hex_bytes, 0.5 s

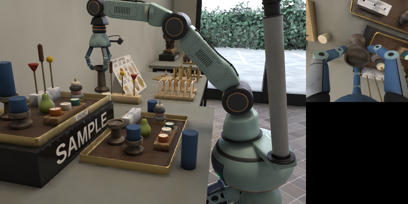R -233 178 1123, 0 100 1, -47 0 -88, 58, tips 0 -36 146, 32 19 146, -33 19 146. Base. Camera 428, 0 29 96, 100 -1 0

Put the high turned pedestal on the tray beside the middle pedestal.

CA8B456EB800800800B29800800800800800800800800800800800800
